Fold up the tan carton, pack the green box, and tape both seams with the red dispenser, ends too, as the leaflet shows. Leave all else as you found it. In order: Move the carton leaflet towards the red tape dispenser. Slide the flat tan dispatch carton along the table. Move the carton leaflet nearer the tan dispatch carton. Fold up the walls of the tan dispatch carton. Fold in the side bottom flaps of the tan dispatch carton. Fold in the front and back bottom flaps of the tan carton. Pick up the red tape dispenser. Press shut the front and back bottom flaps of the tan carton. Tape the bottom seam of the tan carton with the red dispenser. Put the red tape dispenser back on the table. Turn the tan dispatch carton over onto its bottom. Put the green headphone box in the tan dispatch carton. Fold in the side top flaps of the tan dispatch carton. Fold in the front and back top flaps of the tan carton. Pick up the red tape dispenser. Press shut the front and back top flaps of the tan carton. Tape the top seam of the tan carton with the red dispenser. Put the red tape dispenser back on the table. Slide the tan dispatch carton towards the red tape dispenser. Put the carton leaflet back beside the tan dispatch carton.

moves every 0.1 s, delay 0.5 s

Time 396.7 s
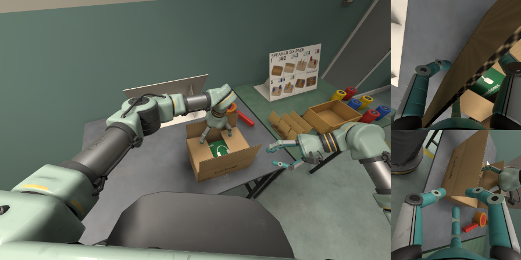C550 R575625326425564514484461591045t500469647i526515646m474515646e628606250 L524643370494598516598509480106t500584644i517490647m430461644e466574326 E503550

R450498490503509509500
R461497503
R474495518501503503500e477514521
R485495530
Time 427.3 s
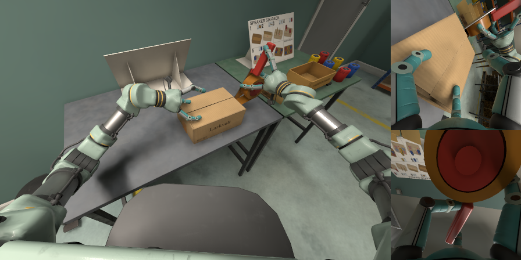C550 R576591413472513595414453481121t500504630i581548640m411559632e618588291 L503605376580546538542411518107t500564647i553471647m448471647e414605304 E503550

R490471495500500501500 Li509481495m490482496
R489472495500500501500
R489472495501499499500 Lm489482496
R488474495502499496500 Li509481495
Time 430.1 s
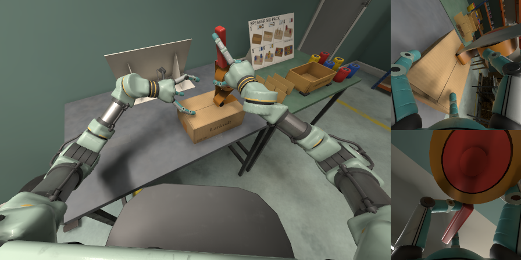C550 R532566390476499597404511476120t500505629i580547641m407551632e602594301 L497599387584539539535408517129t500564647i562458645m434454643e416602307 E503550

R481507490501499495500 L500521499t500501500
R471508485501499494500 L500513499t500501500i500501500
R461509480502499493500
R455510478502500492500 Lm500495500
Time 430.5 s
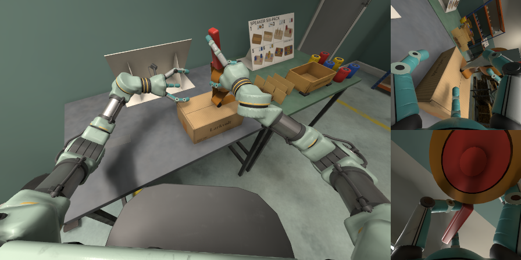C550 R528566388476498597404514476120t500505629i580547641m407551632e600594302 L489600401587526541524404511112t500563647i555467646m444468647e420600310 E503550

R454511477502500492500i502502499m503500502 Lm499494499
R453511477502500492500i503504498m505500504 Lm499493499
R453511476502500493500i502505498m506498505e460513505 Lm499492499
R453511476502500493500i501504499m505492507
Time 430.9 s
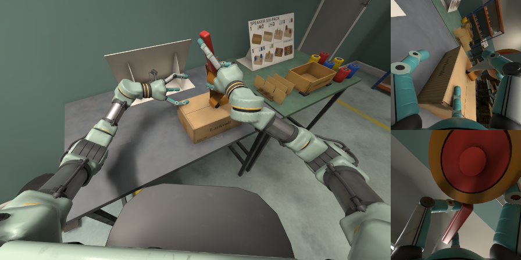C550 R522566385475496597405521477119t500505629i580546641m407552632e596596304 L488607402588525541523403511110t500564647i555468646m445474647e422602310 E503550

R453511476502499494500i500501500m504486509 Lm499491499
R454510477502499494500i499498501 Lm498490499
R454510477501499494500 Lm498489499
R454510477501500494500 Lm498488499
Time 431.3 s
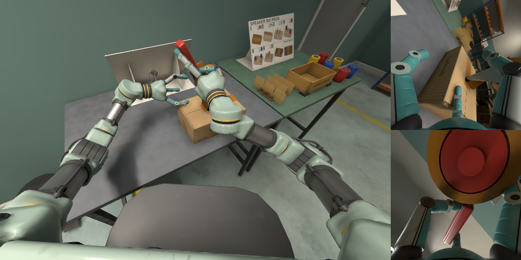C550 R507567377475493597408532479123t500506628i582547641m408558630e583601306 L488607402588526541523403512110t500564647i555468646m445475647e422602310 E503550

R456509478502500493500
R462508480503500492500e468501499 Lm499487499
R469507483503499491500 Lm499486499
R473505485504499490500i499498500 Lm499485499
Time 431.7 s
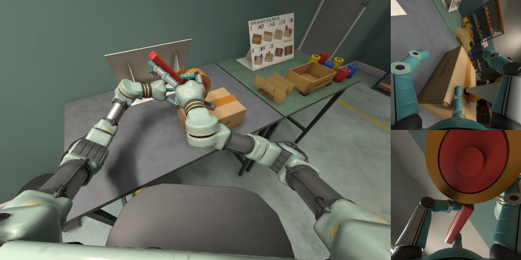C550 R491568369474491596412543481125t500506629i582550640m408560630e569603308 L488607402588526541523403512110t500564647i555468646m444474646e422602310 E503550

R477506488504500490500i499494502 Lm499485499
R482507490505500492500i495485506m502492504 L501504498502500501500m499484499
R487512492504500493500i494483508m501491504 Lm499484499
R490515493503500494500i494484507m501490504 Lm500483499
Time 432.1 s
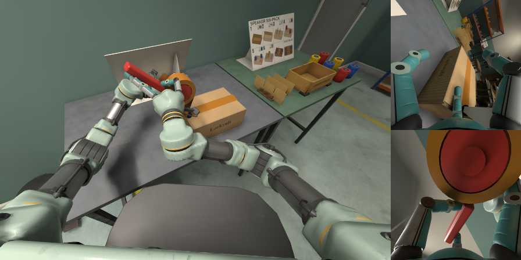C550 R476570362474489596417553483124t500506629i582548640m408558631e555605307 L488606402588525541522403512110t500564647i555468646m444474646e422602310 E503550

R490516494503500494500i495486506m501489504 Lm500482498
R490516494503500494500 Lm500481498
R493514496504500491500 Lm500481498
R500509499507500486500 Lm500480497
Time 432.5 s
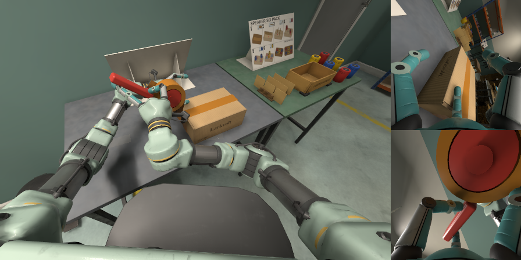C550 R467573357472487595424563486125t500507628i583553637m409553634e549604307 L488606402588525541522403512111t500564647i555468646m444472647e422602309 E503550

R505503502507500485500
R506500502 Lm500480497
R505498502503500495500 Lm499479497
Ri498482506m503492505 L501506499
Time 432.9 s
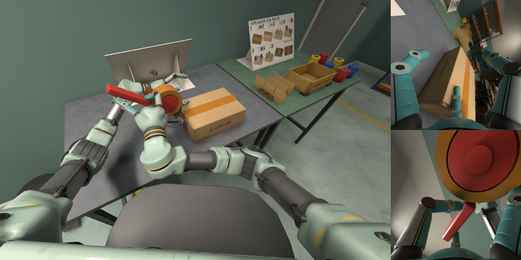C550 R463579355471486595428569489123t500507628i582552638m409552634e547606306 L488606402588524541521403512110t500564647i555468646m445472647e422602310 E503550

Rm504491505
Rm504490506 Lm499479496
R504501502m504489506e504494505
R504506501e505496504 Lm499479496
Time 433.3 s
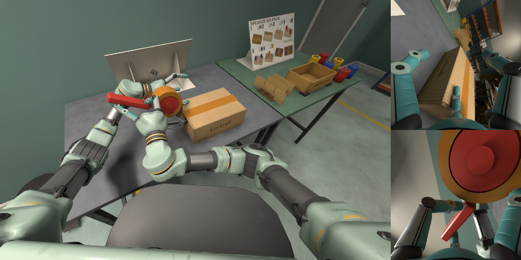C550 R463582355469484594438578493124t500507628i581555637m407549634e550604307 L489606402588524541521403512110t500564647i555468646m445471647e423602310 E503550

R504511501 Lm499479496
R504513501 Lm499478496
R503514502
R503514502
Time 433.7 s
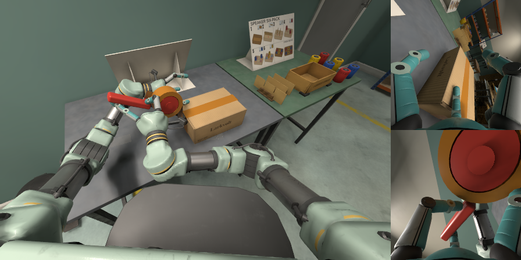C550 R463582355469484594438578493123t500506628i581555638m407548635e550604308 L489606402588524541521403512111t500564647i555468646m445470647e423602310 E503550

R503514502 Lm499478496
R504515501
R506510502500500500500
R512500505496500507500
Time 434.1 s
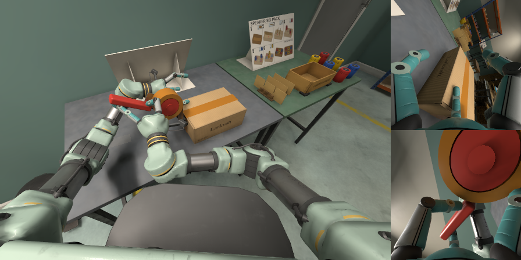C550 R463585355469484594438578493122t500506629i581555638m407546635e551604307 L489605402588524541521403512111t500564647i555468646m445469647e423602310 E503550

R516490508493500514500
R519485509491500518500 Lm499478496
R518484508490500520500e507503497
R518483508490500520500e506503497
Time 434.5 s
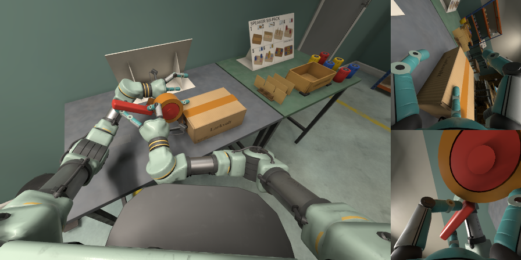C550 R463590355469484594438578493122t500506629i581555638m407546635e551606306 L489605402588524541521403512111t500564647i555468646m445469647e423602310 E503550

R514476507491500518500e501500500 L500504498
R509463504494500514500e494496504 L499498498m498478496
R503450501496500509500e485489508 L498492497m498478496
R500443498497500507500e480484511 L496486497
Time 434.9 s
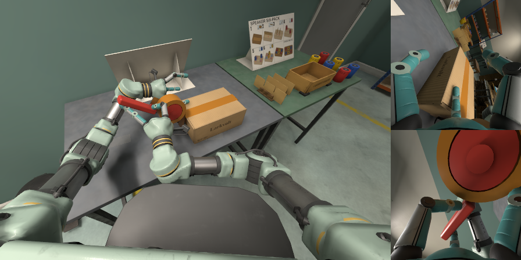C550 R467589357471486595427568487121t500505629i582553638m408547635e553609304 L489605402588524541521403513111t500564647i555468646m445469647e422602310 E503550

R505444498497500506500e483483511 L492484494
R517450498497500506500e494486510 L486483490m499487496
R531457500498501506500e507490508 L481483485m500493498
R541462500498501506500e516492507 L477482481m501500500
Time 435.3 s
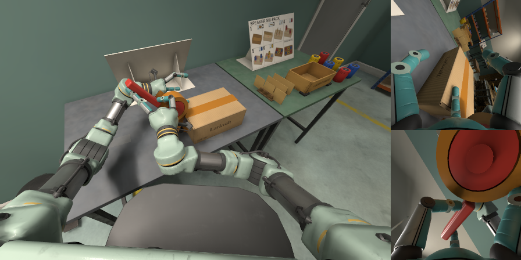C550 R472582360473491596414548481121t500505629i582552638m408548635e554609304 L489605402588524541521403513111t500564647i555468646m446467647e422602310 E503550

R546464500497500507500e520493506 L475482479m501514503
R547465500497500507500e520493506 L473482479m501517503
R547466501497500507500e518492506 L472483480m501515503
R546466501497500507500e518490507 L472484480m499510501
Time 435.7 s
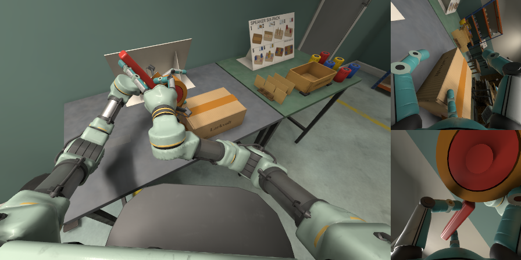C550 R474564360474494596411540479121t500505629i582552638m408548635e548605306 L486600400587525542522403511119t500564647i555468646m445450644e419600309 E503550

R540471501498500506500e515491506 L476486483m499506501
R526480500e510494504 L486490489
Re505497502
L500497498
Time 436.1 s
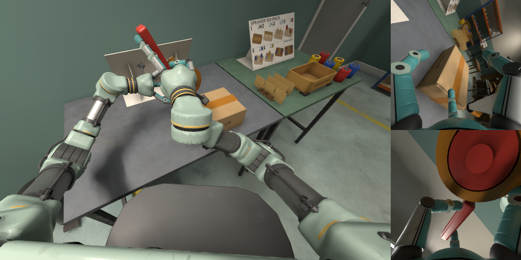C550 R489552360475495597408531477121t500505629i582552638m408548635e554603308 L477595394587525542523403511115t500564647i555468646m446458645e410600304 E503550

R501498499500501500500
hold
hold
hold
